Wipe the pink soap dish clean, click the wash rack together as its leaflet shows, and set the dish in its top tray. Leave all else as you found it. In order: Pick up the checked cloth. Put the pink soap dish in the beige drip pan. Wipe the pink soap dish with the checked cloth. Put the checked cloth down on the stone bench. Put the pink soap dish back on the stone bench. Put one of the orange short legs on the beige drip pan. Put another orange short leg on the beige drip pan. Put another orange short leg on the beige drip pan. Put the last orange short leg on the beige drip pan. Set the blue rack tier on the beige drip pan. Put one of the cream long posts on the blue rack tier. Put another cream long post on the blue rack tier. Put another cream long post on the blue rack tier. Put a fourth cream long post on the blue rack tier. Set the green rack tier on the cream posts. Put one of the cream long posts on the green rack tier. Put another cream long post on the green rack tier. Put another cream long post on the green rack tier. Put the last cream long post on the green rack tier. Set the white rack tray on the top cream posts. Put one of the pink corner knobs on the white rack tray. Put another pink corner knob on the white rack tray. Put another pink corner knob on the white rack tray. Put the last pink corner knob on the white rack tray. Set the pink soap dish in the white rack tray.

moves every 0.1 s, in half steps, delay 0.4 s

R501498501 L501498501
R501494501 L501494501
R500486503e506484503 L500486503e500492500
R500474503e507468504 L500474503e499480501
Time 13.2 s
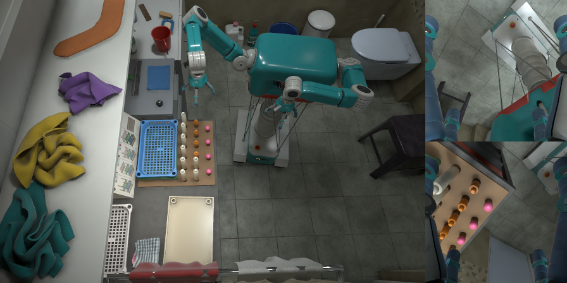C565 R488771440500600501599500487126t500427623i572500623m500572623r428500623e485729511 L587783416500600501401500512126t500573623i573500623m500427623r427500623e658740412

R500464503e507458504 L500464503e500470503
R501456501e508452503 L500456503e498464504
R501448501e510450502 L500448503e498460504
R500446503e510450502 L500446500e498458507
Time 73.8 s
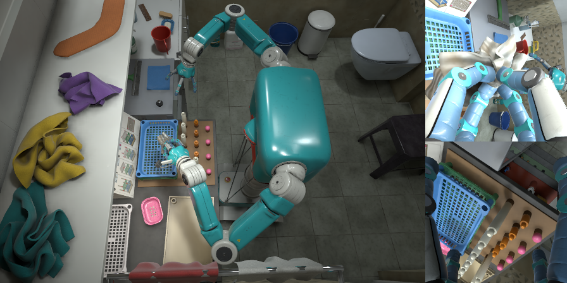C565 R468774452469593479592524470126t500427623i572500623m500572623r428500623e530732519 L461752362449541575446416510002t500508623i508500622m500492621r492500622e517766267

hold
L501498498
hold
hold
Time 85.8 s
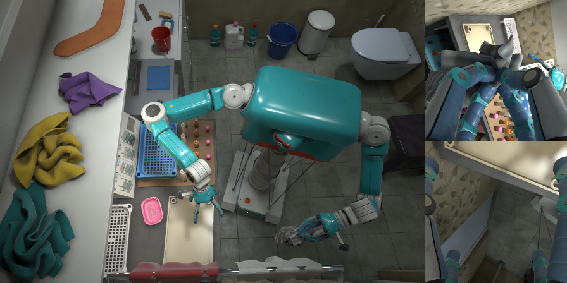C565 R499775306513593464553524581126t500427623i572500623m500572623r428500623e450732382 L584752276414541469478416451002t500508623i509500622m500493620r492500622e671785314

hold
hold
hold
hold
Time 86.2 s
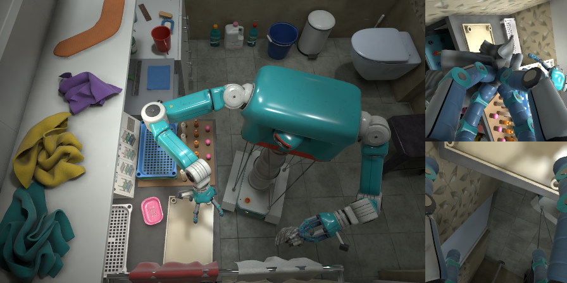C565 R499775306513593465553524581126t500427623i572500623m500572623r428500623e450732382 L584752276414541469478416451002t500508623i509500622m500493620r492500622e671785314

hold
hold
hold
hold
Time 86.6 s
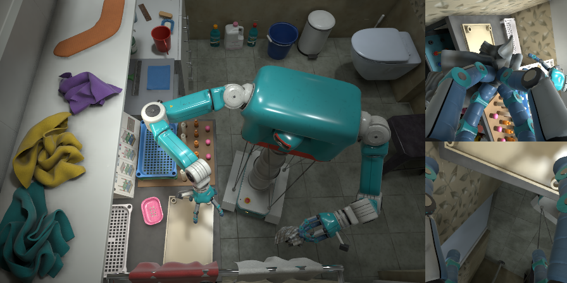C565 R499775306513593465553524581126t500427623i572500623m500572623r428500623e450732382 L584752276414541469478416451002t500508623i509500622m500493620r492500622e671785314

hold
R476514502504500501500
R448532503509498503500
R425546504511496505500
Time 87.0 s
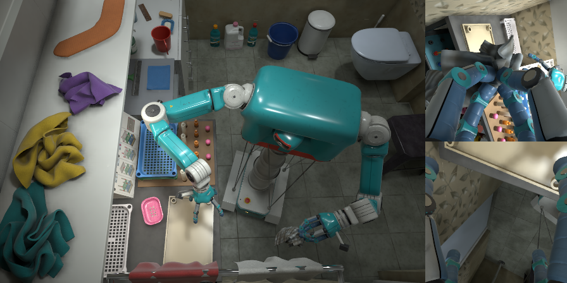C565 R499775306513593465553524581126t500427623i572500623m500572623r428500623e450732382 L584752276414541469478416451002t500508623i509500622m500493620r492500622e671785314

R414552504514496505500
R410556503516498507500
R410558503516498507500
R411558504516496507500
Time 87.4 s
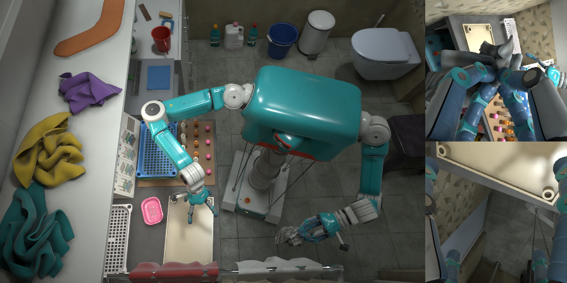C565 R493778306512594468552522583126t500427623i572500623m500572623r428500623e449733384 L584752276414541469478416451002t500508623i509500622m500493620r492500622e671785314

R411554504513496507500
R410556503513496507500
R410556503514496508500
R410558503516498507500
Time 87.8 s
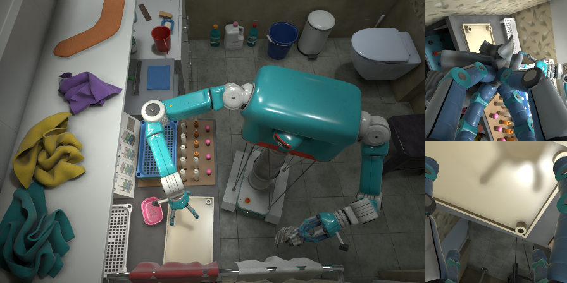C565 R471793307508598480549513586126t500427623i572500623m500572623r428500623e449735387 L584752276414541469478416451002t500508623i509500622m500493620r492500622e671785314

R414556504514498505500
R428546504511496505500
R445532503509498505500
R470516502504500504500
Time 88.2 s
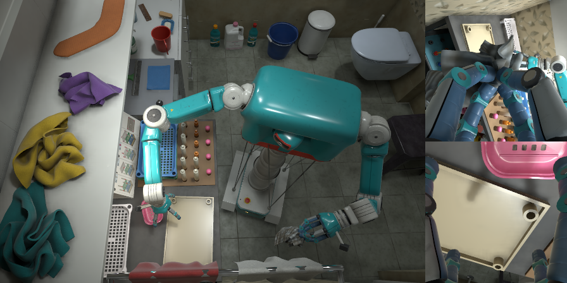C565 R451806308504600492545506589126t500427623i572500623m500572623r428500623e450740384 L584752276414541469478416451002t500508623i509500622m500493620r492500622e671785314

hold
hold
hold
hold
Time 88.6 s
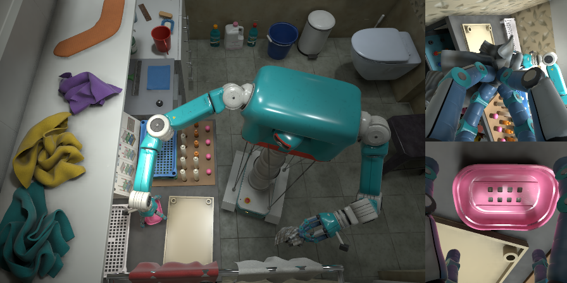C565 R436815309501600500544499590126t500427623i572500623m500572623r428500623e453745377 L584752276414541469478416451002t500508623i509500622m500493620r492500622e671785314

hold
hold
R498508511
R495520517
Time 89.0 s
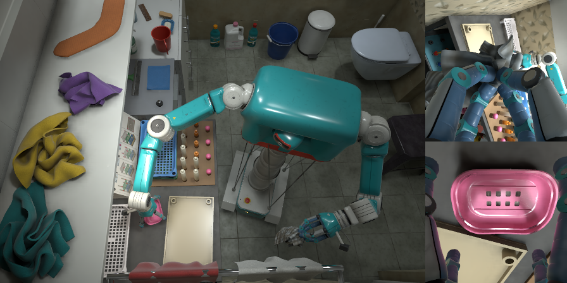C565 R436816309500600500544500590126t500427623i572500623m500572623r428500623e454745377 L584752276414541469478416451002t500508623i509500622m500493620r492500622e671785314

R496530513
R499534507
R501530501
R501522501
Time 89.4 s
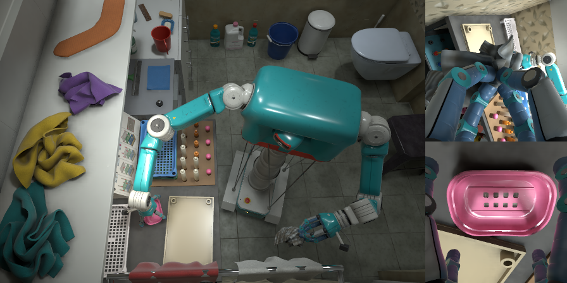C565 R435816310500600500544500590126t500427623i572500623m500572623r428500623e453745377 L584752276414541469478416451002t500508623i509500622m500493620r492500622e671785314

R501512501
hold
hold
hold
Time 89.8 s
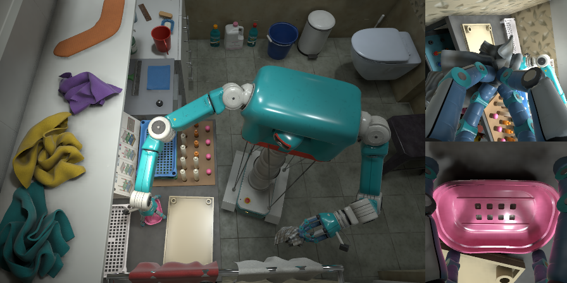C565 R435824311500600500544500590126t500427623i572500623m500572623r428500623e454749377 L584752276414541470478416451002t500508623i509500622m500493620r492500622e671785314

R501500501t500505500i495500500m500495500r505500500
hold
R503500503t500505500i496500500m500496500r504500500
R501498501t500503500i496500500m500496500r504500500
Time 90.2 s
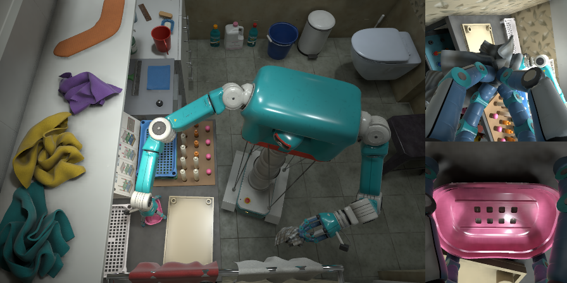C565 R435826311500600500544500590126t500427623i572500623m500572623r428500623e455750377 L584752276414541470478416451002t500508623i509500622m500493620r492500622e671785314

Rt500503500i496500500m500496500r504500500
Rt500503500i496500500m500496500r504500500
Rt500503500i496500500m500496500r504500500
Rt500503500i496500500m500496500r504500500
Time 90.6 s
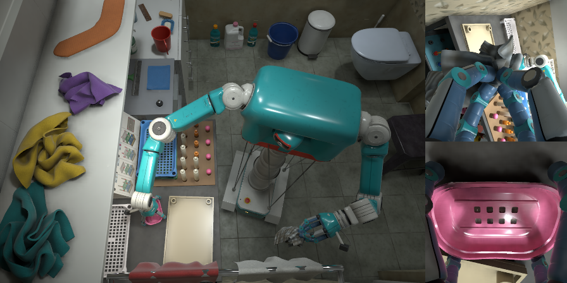C565 R435826311500600500544500590121t500433623i567500624m500567624r433500624e455750377 L584752276414541470478416451002t500508623i509500622m500493620r492500622e671785314

Rt500503500i496500500r504500500
Rt500503500i496500500m500496500r504500500
Rt500499500i499500500m500499500r501500500
Rt500505501i491500501m500490501r509500501
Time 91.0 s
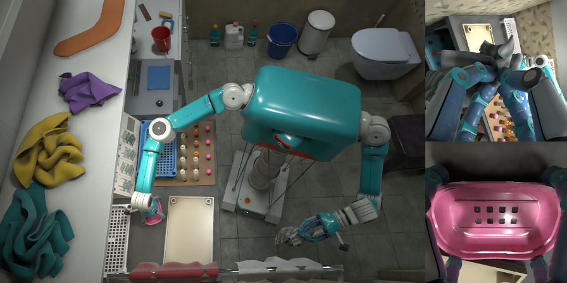C565 R435826311500600500544500590111t500437624i562500624m500562624r438500624e455750377 L584752276414541470478416451002t500508623i509500622m500493620r492500622e671785314

Rt500513501i481500501m500481501r519500501
Rt500518501i476500500m500476500r525500500
hold
Rt500515501
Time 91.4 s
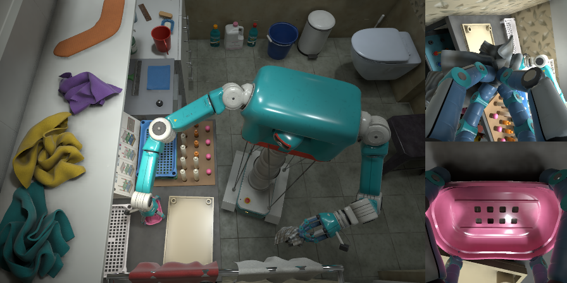C565 R435826311500600500544500590108t500438623i560500623m500560623r440500623e455750377 L584752276414541470478416451002t500508623i509500622m500493620r492500622e671785314

hold
hold
R501468501 L497500503496502502500
R504436501 L493502504493504504500
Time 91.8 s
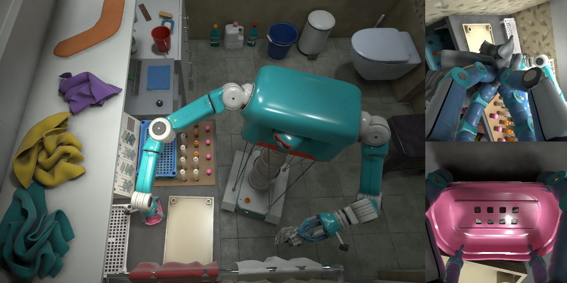C565 R435826311500600500544500590103t500441623i557500623m500557623r443500623e455750377 L584752276414541470478416451002t500508623i509500622m500493620r492500622e671785314

R520414499498508496500 L489506506489504506500
R539408496498516490500 L486508509486506509500
R556412490501524484500 L483508509486508509500
R566420488501528482500 L482510508485508508500
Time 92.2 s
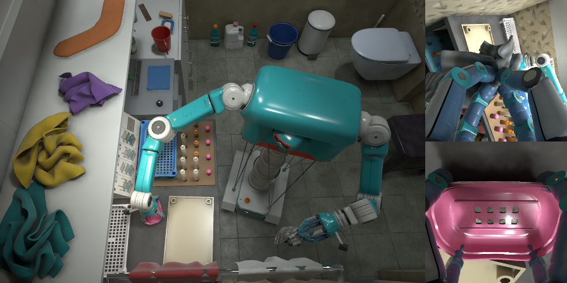C565 R435824311500600500544500590103t500440623i557500623m500557623r443500623e454749378 L584752276413540470478415452002t500508623i509500622m500493620r492500622e671785314

R569424488501530482500 L482510505483508509500
R569426488502530480500 L482510508483508509500
R570424489501530479500 L480508509483508509500
R570426489499530480500 L482508508483508509500
